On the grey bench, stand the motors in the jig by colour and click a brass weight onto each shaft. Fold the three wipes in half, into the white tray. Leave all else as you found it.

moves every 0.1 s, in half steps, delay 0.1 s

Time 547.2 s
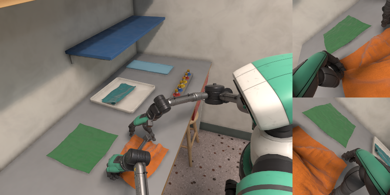C534 R488674428503600499407503536096t515488623i521606624m504607625r487607622l472604602e579645468 L466680383501599511589504455000t515448619i522441625m504444625r488448622l472446609e505647284

L473500512 B485500500
L477500510 B487500500
L481500509 B489500500
R500500500 L486498507 B492500500
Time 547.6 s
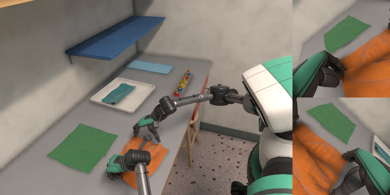C534 R493674426503600499407503536096t515488623i521606624m504607625r487607622l472604602e585645466 L466680383501599511589504455000t515448619i522441625m504444625r488448622l472446609e510647285

L490500505 B494500500
L494502502
hold
hold
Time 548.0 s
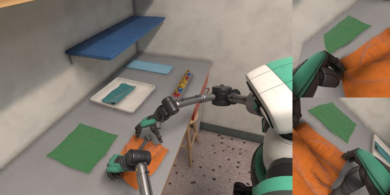C534 R494674426503600499407503536096t515488623i521606624m504607625r487607622l472604602e586645465 L466680383501599511589505455000t515448619i522441625m504444625r488448622l472446609e511647285

L500500500
hold
hold
R508500495
